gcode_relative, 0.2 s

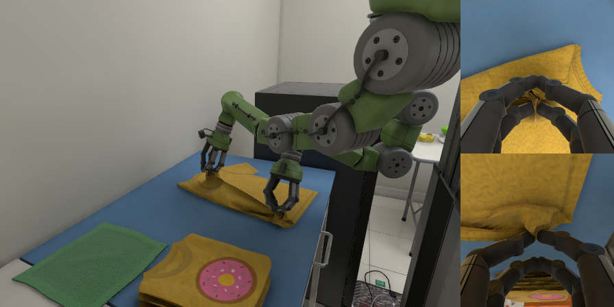R 336 17 53, 8 49 -87, -99 14 -1, 0, tips 18 -9 143, 18 7 143, -18 5 143, -18 -5 143. L 633 -88 89, 31 24 -92, 81 -57 12, 0, tips 18 4 147, 18 -5 148, -18 -9 145, -18 7 144. Base. Camera 161 702 488, 41 -84 -35, -90 -43 -1

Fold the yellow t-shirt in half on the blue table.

T1 G91 G1 X-0.4 Y-2.1 Z-1.7 A0.6 B0.3 C0.0 S0.0
T2 G91 G1 X-1.4 Y-8.2 Z-10.9 A0.7 B-0.2 C-1.8 S0.0
